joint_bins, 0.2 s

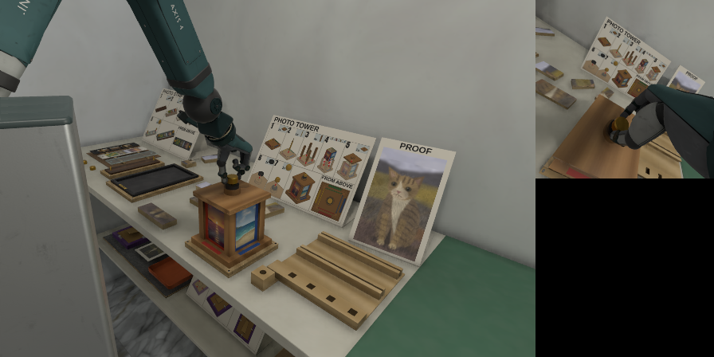R joints 62 23 128 -9 17, 311 -428 209, 17 5 -98, 24 -97 0, 16, tips 15 25 124, 15 67 126, 7 44 70. Torso joints 775. Base. Camera -406 -129 535, 80 -45 -39, -47 -88 5

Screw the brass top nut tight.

128 128 128 128 128 52 127 127 128 128 128 128 128 128 128 128 128 128 128
